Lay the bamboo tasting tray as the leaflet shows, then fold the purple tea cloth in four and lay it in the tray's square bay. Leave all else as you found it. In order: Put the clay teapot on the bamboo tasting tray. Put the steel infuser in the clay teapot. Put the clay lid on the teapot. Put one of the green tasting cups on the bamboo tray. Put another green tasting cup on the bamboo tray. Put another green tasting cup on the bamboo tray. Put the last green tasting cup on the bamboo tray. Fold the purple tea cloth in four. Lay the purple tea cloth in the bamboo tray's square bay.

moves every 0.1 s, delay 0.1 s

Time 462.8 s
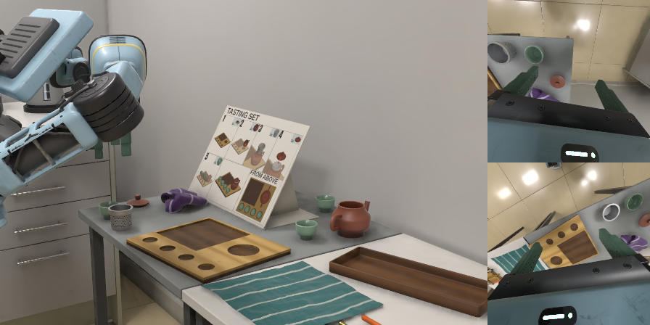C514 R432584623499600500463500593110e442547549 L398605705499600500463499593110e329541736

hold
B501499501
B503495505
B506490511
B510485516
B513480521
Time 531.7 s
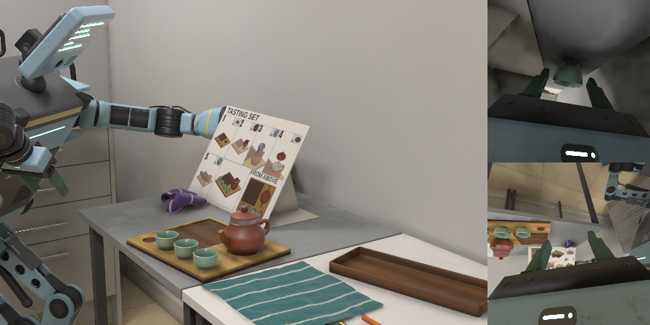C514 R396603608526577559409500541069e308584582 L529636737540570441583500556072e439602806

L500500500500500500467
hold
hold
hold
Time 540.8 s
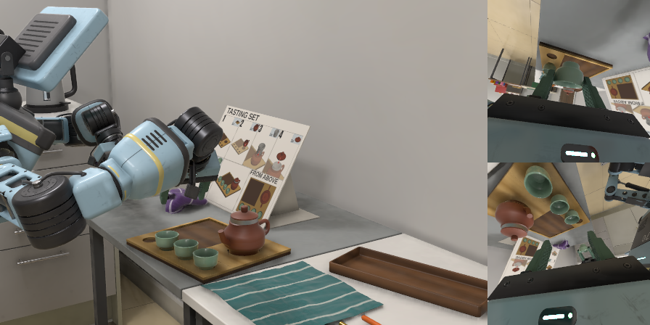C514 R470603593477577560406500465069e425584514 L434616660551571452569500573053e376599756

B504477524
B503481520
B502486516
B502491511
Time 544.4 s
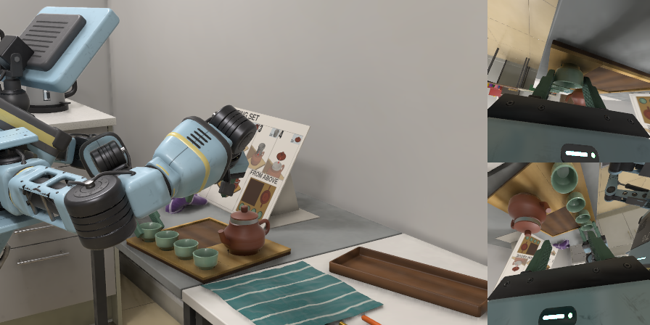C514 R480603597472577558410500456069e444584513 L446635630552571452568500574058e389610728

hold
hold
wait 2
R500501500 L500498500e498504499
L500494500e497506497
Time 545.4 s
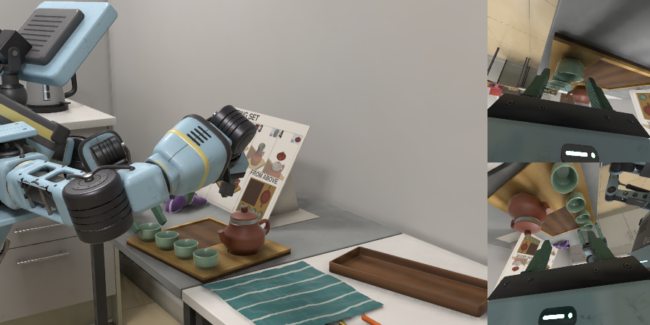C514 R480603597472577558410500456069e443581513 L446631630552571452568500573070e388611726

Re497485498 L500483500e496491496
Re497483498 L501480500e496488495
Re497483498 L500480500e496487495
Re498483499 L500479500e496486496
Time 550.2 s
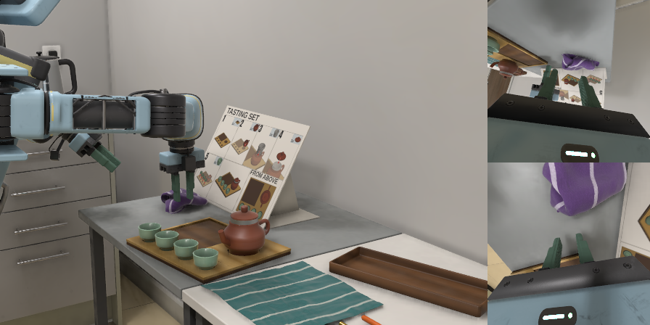C514 R460632683500600500581500558028e459561607 L415612697575567496505500600042e320595752

R501500500
hold
R500500500
hold
hold
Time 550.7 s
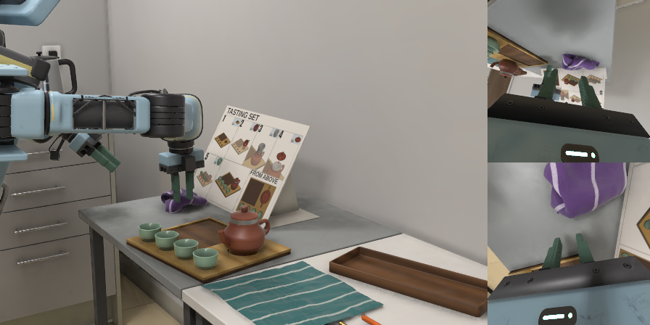C514 R460632683501600500581500559028e458561608 L415612697575567496505500600042e320595752

hold
hold
R499507503
R497513506
R494516509
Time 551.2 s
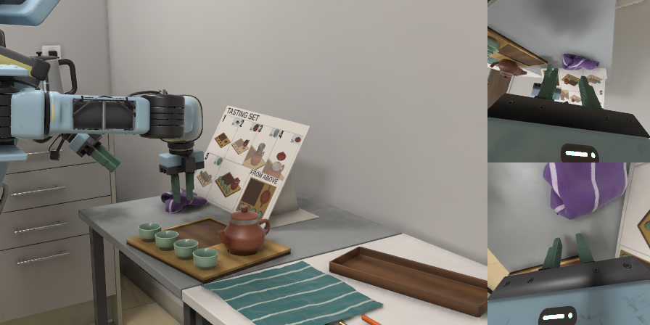C514 R460634684500600500581500558028e458562609 L415612697575567496505500600042e320595752

R493514511
R492511512500501500500
R492506512
R492503512
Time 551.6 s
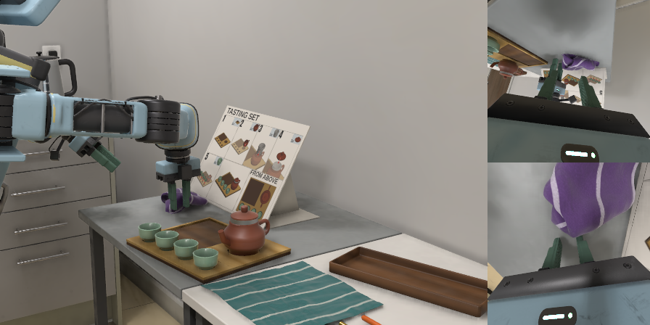C514 R457639689500600499582500558028e455566614 L415612697575567496505500600042e320595752

R492503512
R494505509
R497507505
hold
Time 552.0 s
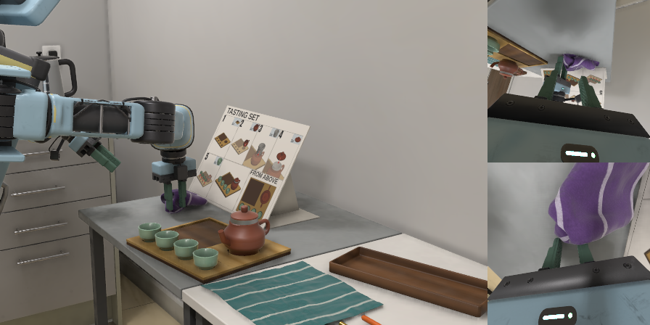C514 R454641693500600499582500558028e452567618 L415612697575566496505500600042e320595752

hold
R500500500
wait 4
R501503499
R501506498
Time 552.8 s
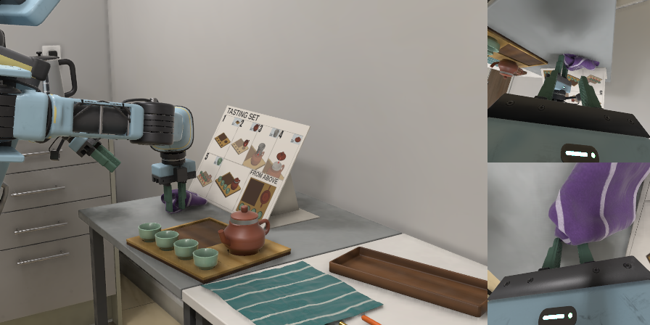C514 R453642693500600500582500558028e451568619 L415612697575567496505500600042e320595752

R501507499
R501506500
R500505499
R499505498
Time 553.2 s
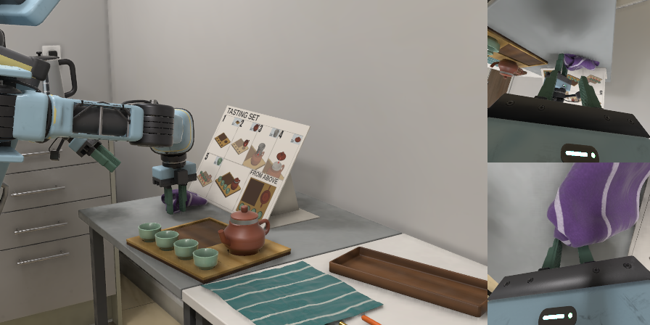C514 R454643693500600500582500558028e451569619 L415612697575566496505500600042e320595752

R498505496
R496505493
R495505492
R495505492e503498494
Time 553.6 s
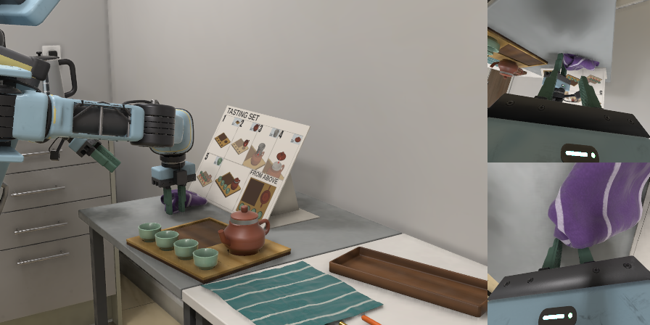C514 R453643692500600500582500558028e452569617 L415612697575567496505500600042e320595752

R497505494
hold
hold
hold
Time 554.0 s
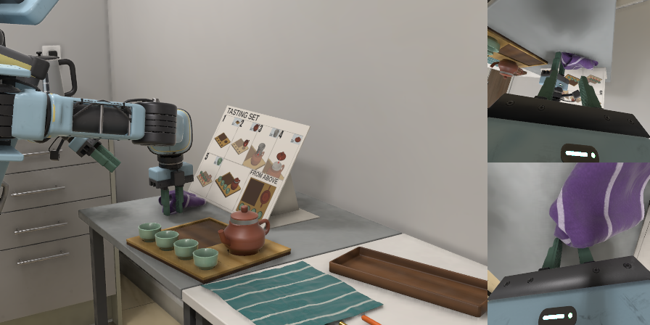C514 R452643690500600500582500558028e453567616 L415612697575567496505500600042e320595752

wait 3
R499505499505500504500
R499504499511499508500
R500503499515499510500
R500502500516500511500
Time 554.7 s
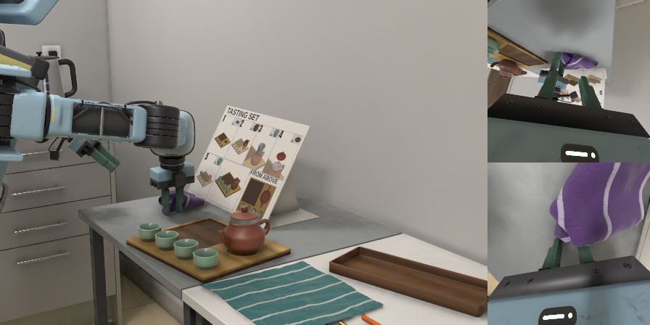C514 R452643690495600508582500558028e455569611 L415612697575566496505500600042e320595752

R500502500516500512500
R500502500515500511493
R499502500510500507500
R499503500504500502488
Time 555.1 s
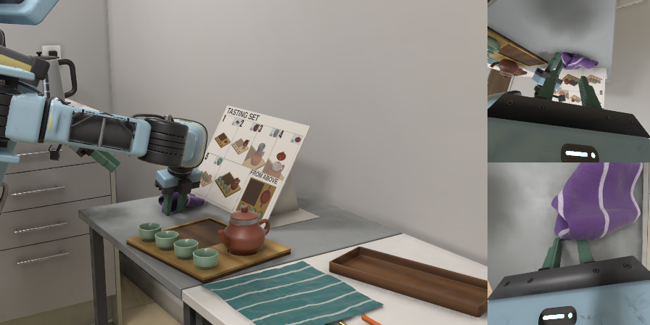C514 R452642690479593530582500558026e459575598 L415612697575566496505500600042e320595752

hold
R500503501500500499494
hold
R500503501500500500495
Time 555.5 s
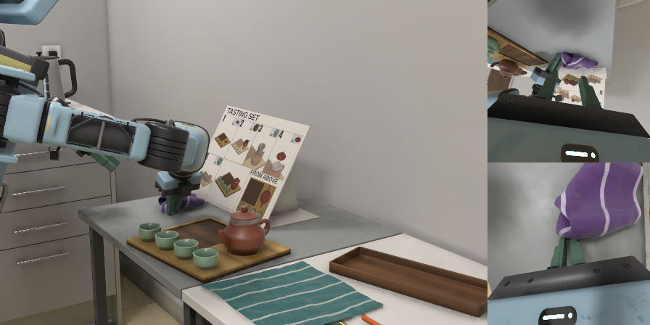C514 R451642690477591533582500558008e460576596 L415612697575566496505500600042e320595752

R499503500
hold
R499503500
hold
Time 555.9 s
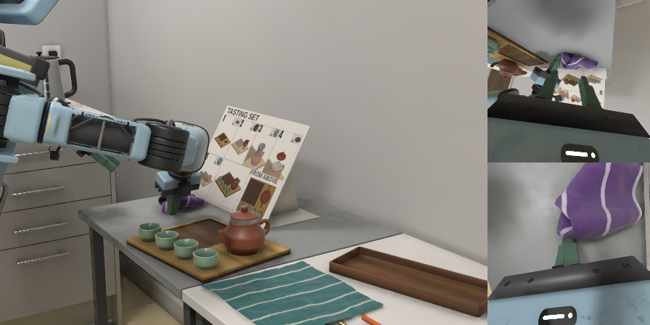C514 R451642689477591533582500558000e460576596 L415612697575566496505500600042e320595752

hold
R499502499497495497500
R499501498493489494500
R499500497489483490500
R500498497488478488500
